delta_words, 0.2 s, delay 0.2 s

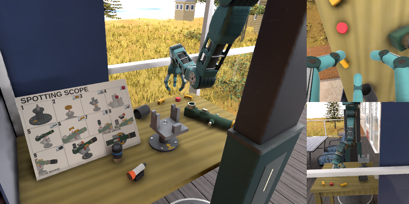R 144 464 1102, 4 100 0, -10 1 -99, 57, tips 0 -37 153, 32 18 152, -32 18 152. Base. Camera 589, 2 46 89, 100 -4 0

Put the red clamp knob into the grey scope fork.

R right 35 down 45 away 74 cw 5 tipleft 2 open 1t500500500i501500500m499500500 B500500500
